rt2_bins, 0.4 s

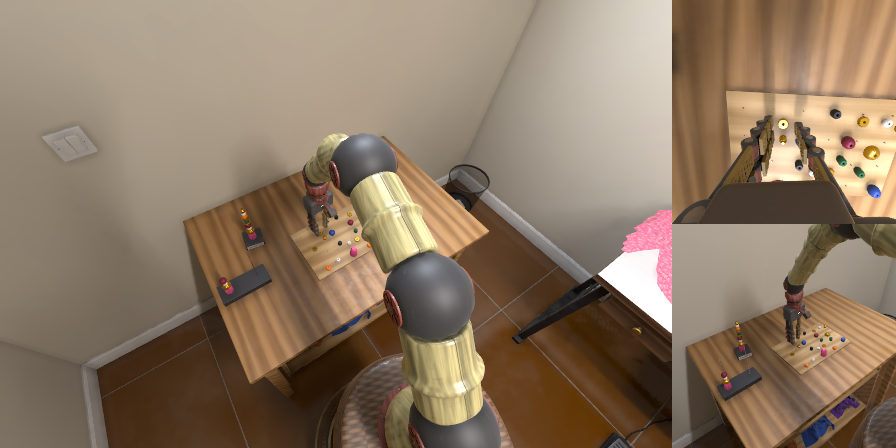R 702 118 52, 0 0 -100, 47 -88 0, 33. Base. Camera 53 180 977, 57 -11 -81, -18 -98 0

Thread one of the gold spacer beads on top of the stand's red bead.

0 128 128 126 128 128 128 190 128 128 128
